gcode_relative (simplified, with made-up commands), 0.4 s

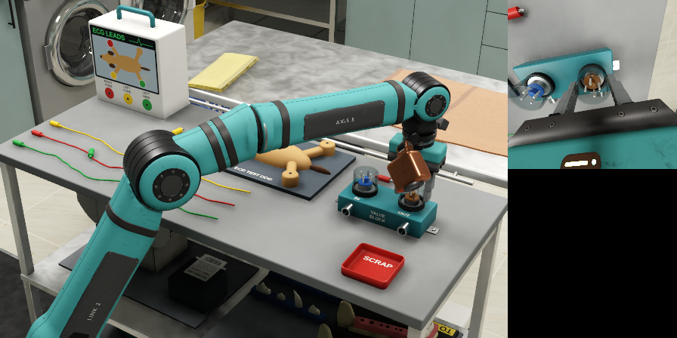R 828 -394 83, 0 0 -100, 17 -99 0, 54. Camera -486 -1064 988, 66 56 -51, 64 -77 -1

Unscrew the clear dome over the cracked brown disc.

G91 G1 X0.6 Y-0.2 Z0.4 A0.5 B0.1 C48.1 S44.2
